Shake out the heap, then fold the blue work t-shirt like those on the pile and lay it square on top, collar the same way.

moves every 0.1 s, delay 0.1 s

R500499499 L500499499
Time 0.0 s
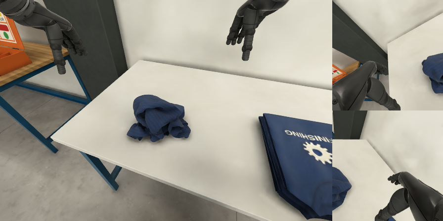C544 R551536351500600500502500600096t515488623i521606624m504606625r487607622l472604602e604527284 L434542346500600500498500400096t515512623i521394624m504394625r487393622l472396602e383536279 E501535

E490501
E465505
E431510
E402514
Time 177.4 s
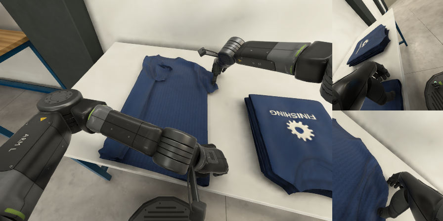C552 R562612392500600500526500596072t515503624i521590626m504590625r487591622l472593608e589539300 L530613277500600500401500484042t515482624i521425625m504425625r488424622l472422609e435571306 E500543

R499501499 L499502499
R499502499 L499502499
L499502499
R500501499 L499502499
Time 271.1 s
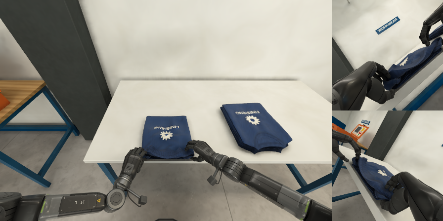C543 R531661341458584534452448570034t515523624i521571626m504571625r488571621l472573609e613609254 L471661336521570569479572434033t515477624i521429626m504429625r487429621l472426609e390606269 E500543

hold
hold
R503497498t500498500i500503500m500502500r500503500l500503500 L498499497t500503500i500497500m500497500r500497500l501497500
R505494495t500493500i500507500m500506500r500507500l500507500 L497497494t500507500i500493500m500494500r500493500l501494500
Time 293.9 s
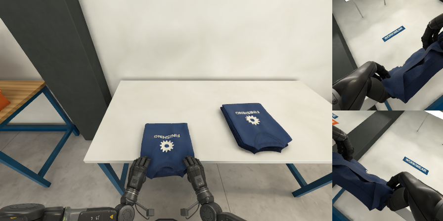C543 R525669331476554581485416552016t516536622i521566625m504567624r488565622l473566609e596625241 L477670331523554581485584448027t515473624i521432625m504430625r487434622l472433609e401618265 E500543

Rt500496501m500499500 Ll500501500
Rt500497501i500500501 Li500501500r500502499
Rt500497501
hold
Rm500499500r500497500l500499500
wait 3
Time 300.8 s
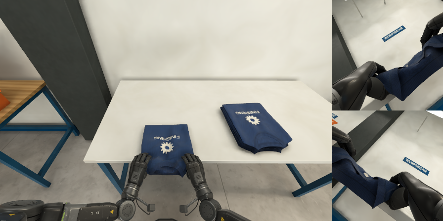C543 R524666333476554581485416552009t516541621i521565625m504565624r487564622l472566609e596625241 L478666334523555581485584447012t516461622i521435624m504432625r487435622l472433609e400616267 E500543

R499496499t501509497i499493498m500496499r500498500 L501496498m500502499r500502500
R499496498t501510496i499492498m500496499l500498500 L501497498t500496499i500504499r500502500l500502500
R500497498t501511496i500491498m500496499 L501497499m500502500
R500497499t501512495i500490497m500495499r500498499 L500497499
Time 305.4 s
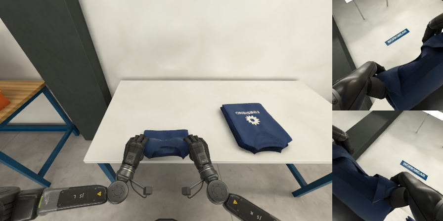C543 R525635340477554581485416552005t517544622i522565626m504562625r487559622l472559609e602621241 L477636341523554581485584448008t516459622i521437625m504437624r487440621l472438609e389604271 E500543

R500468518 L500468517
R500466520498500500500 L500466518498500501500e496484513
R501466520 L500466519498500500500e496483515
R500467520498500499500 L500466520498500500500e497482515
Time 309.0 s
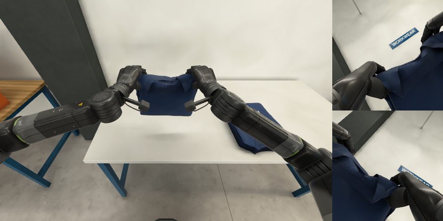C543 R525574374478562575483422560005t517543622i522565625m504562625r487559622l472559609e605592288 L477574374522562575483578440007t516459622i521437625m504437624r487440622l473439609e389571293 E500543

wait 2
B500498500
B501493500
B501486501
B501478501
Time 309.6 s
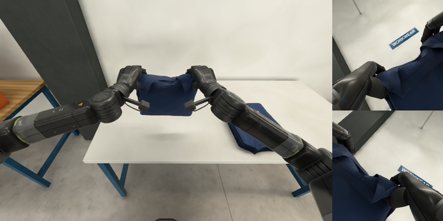C543 R525574374478562575483422560005t517543622i522565625m504562625r487559622l472559609e606592288 L477574374522562575483578440007t516459622i521437625m504437624r487440622l473439609e390571294 E500543

R505499499 L505499499500500501500 B502471501
L504498498 B503465501
B503460501
B503454501
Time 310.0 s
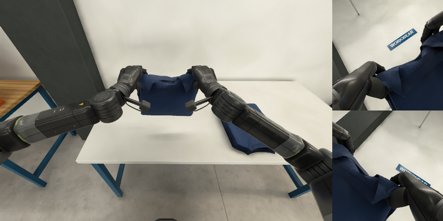C543 R526574374478562575483422560005t517543622i522565625m504562625r487559622l472559609e606591288 L478574374522562575483578440007t516459622i521437625m504437624r487440622l473439609e390571294 E500543

B504449502
B504444502
B504440502
B504437502
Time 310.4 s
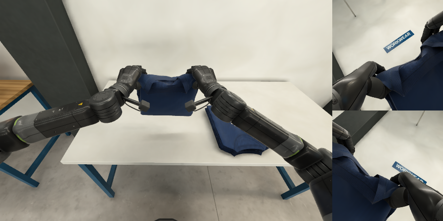C543 R525574374478562575483422560005t517543622i522565625m504562625r487559622l472559609e606592288 L477574374522562575483578440007t516459622i521437625m504437624r487440622l473439609e390571294 E500543

B505434502
B505431502
B505431502
B505430503
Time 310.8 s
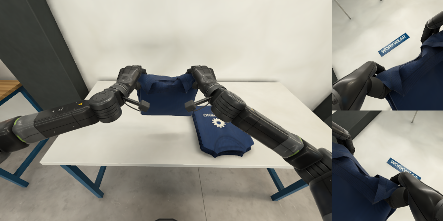C543 R525574374478562575483422560005t517543622i522565625m504562625r487559622l472559609e609592288 L477574374522562575483578440007t516459622i521437625m504437624r487440622l473439609e393571294 E500543

B505430503
B505431502
B505433502
B505435502
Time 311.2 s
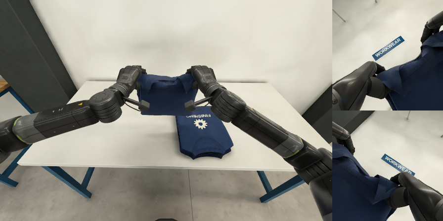C543 R525574374478562575483422560005t517543622i522565625m504562625r487559622l472559609e605591288 L477574374521562575483578440007t516459622i521437625m504437624r487440622l473439609e388571293 E500543

B505438502
B504442502
B504445502
B503451502
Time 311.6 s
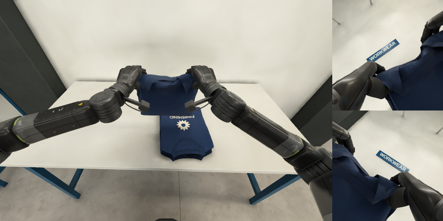C543 R525574374478562575483422560005t517543622i522565625m504562625r487559622l472559609e605591287 L477574374521562575483578440007t516459622i521437625m504437624r487440622l473439609e388571293 E500543

B503455501
L498499499 B503462501
B503468501
B502474501
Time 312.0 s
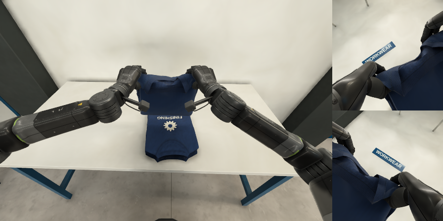C543 R525574374478562575483422560005t517543622i522565625m504562625r487559622l472559609e604592288 L477574374521562575483578440007t516459622i521437625m504437624r487440622l473439609e388571294 E500543

B501480501
B501487500
hold
hold
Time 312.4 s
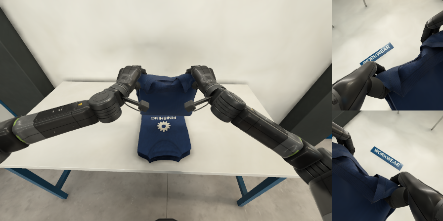C543 R525574374478562575483422560005t517543622i522565625m504562625r487559622l472559609e604592288 L477574374521562575483578440007t516459622i521437625m504437624r487440622l473439609e388571293 E500543

hold
hold
hold
hold
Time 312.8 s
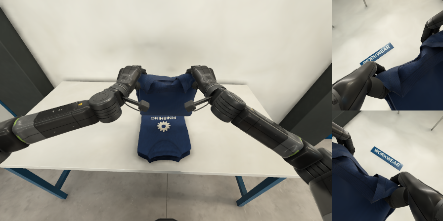C543 R525574374478562575483422560005t517543622i522565625m504562625r487559622l472559609e606592288 L477574374522562575483578440007t516459622i521437625m504437624r487440622l473439609e389571293 E500543

hold
hold
hold
hold
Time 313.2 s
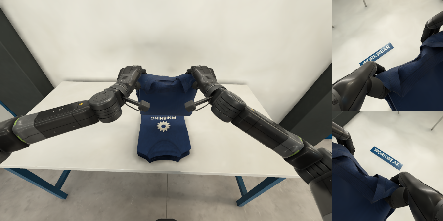C543 R525574374478562575483422560005t517543622i522565625m504562625r487559622l472559609e605592288 L477574374521562575483578440007t516459622i521437625m504437624r487440622l473439609e389571294 E500543

R499499501 L499499501
R499500504 L499500503
R499501508 L499501507
R499502511500499500500 L499502511
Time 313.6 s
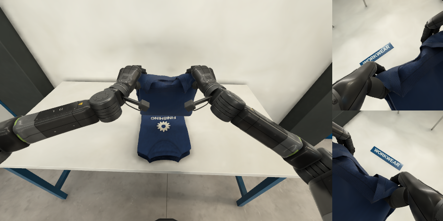C543 R525574375478562575483422560005t517543622i522565625m504562625r487559622l472559609e605592288 L477574375521562575483578440007t516459622i521437625m504437624r487440622l473439609e389571294 E500543

R498503515 L498503515500499500500
R498504519 L498504517
R497504520 L497504518
R497504520500499500500 L497504519500499500500
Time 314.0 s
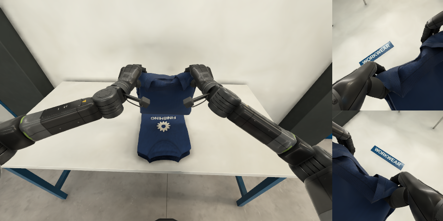C543 R524576381478562575482422560005t517543622i522565625m504562625r487559622l472559609e602592290 L476576381521562575483578440007t516459622i521437625m504437624r487440622l473439609e391572295 E500543

R497504520 L497504519
R498504521 L498504519501499500500e507500506
R498504521501499500500 L497504519501499500500
R498504521 L497504519
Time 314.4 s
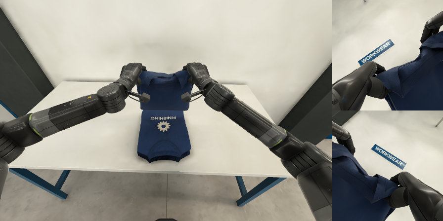C543 R523578389477563574482422560005t517543622i522565625m504562625r487559622l472559609e599592293 L475578388520562575484578440007t516459622i521437625m504437624r487440622l473439609e393573297 E500543

R498504520 L497504519500499500500
R498504520500499500500e490495509 L497504519
R497505519e490495509 L497505518
R498506519e489497508 L498507518
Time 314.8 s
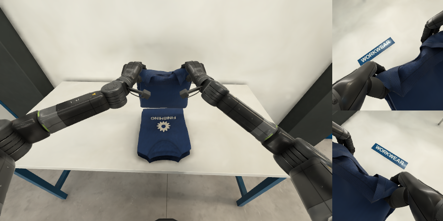C543 R522580398476562574481422559005t517543622i522565625m504562625r487559622l472559609e595591296 L474580396519562576484578440007t516459622i521437625m504437624r487440622l473439609e396573299 E500543

R498510518e488501507 L498509517500499500500
R499511517 L499510516
R499513515 L499513514
R500513514 L499514514
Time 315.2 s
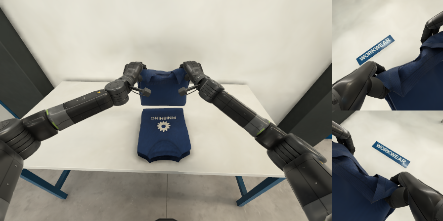C543 R521584405476562574480422559005t517543622i522565625m504562625r487559622l472559609e590590299 L473583403519563576485578439007t516459622i521437625m504437624r487440622l473439609e400575301 E500543

R500515514 L499515513
R500516513500499500500 L500516512
R500517511 L500517510e512510503
R500517507 L500518508e510509502
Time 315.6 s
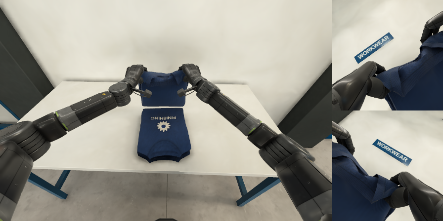C543 R521590412475562574480422559005t517543622i522565625m504562625r487559622l472559609e586592300 L473590409518563576485578439007t516459622i521437625m504437624r487440622l473439609e404579302 E500543

R500518503 L500517503
R500518498 L500518498
R501516493 L500516492
R501515487 L500515488
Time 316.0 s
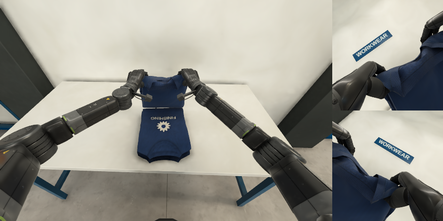C543 R521598414475563574480422559005t517543622i522565625m504562625r487559622l472559609e582596299 L473598411518563576485578439007t516459622i521437625m504437624r487440622l473439609e407583302 E500543

R501513483 L501513484
R501511481 L501511481
R501510480501501500500 L501510480
R501510479 L500511480
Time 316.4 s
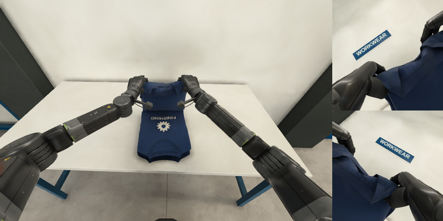C543 R521604408475562574480422559005t517543622i522565625m504562625r487559622l472559609e583602294 L473604406519562576485578440007t516459622i521437625m504437624r487440622l473439609e405588299 E500543

R501511479 L501511480501500500500e493508491
R501512480 L501511480
R501513480500500501500 L501512480
R501513481 L501512481
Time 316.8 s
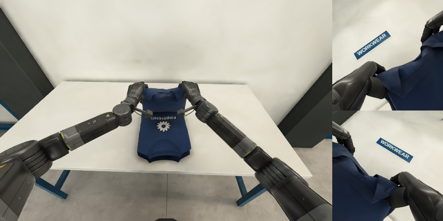C543 R521608402476562575480422559005t517543622i522565625m504562625r487559622l472559609e585608288 L473608400518562576485579440007t516459622i521437625m504437624r487440622l473439609e402591295 E500543

R501513481501500500500e502513483 L501513481
R501512481501500500500e502512483 L501513481501500500500
R501513481e500513482 L501514481
R501514481501500501500e499515481 L500515482501501499500
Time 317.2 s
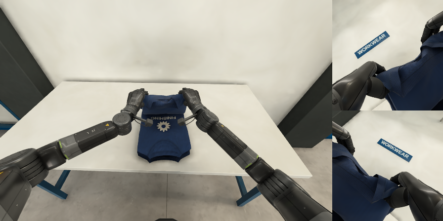C543 R522614394475561575481421558005t517543622i522565625m504562625r487559622l472559609e586614281 L474614392519561577485579440007t516459622i521437625m504437624r487440622l473439609e400595291 E500543

R500514482 L501514483501501499500
R500515482 L501514483
R501515483501500500500 L501515483501500500500
R501516483 L500516483502500500500
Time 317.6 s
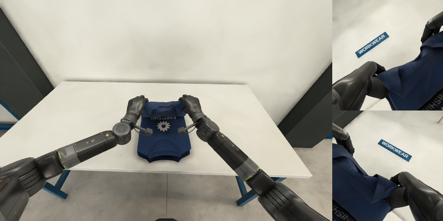C543 R522620387475560576481420557005t517543622i522565625m504562625r487559622l472559609e585619274 L474620386520560577485580441007t516459622i521437625m504437624r487440622l473439609e399600286 E500543

R501516484502501501500 L500516484
R501515484 L501515484e499507491
R501515485 L501513486501500500500e499505493
R501511488501500500500 L501512488
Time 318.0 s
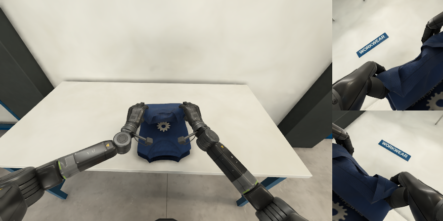C543 R522626381475559577482419556005t517543622i522565625m504562625r487559622l472559609e581626265 L474626380520559578485581443007t516459622i521437625m504437624r487440622l473439609e398604282 E500543

R500509491 L501509492
R500505494 L501505494
hold
hold
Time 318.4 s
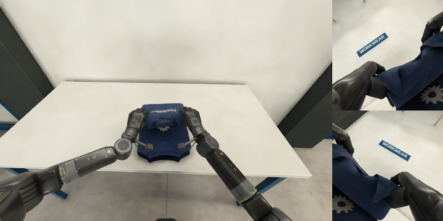C543 R522630378475558577482419555005t517544622i522565625m504562625r487559622l472559609e579628260 L474630376520559579485581443007t516459622i521437625m504437624r487440622l473439609e398606280 E500543

hold
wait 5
R501500497 L501499498
R501501495 L501500496
R500502492 L501502493501500499500
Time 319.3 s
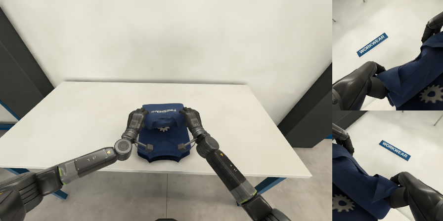C543 R522631377475558577482419556005t517544622i522565625m504562625r487559622l472559609e579629260 L474630376520559579485581443007t516459622i521437625m504437624r487440622l473439609e398606279 E500543

R500503490 L500504490
R500505488 L500505487
R501506487 L500506486
R500507487 L500507487
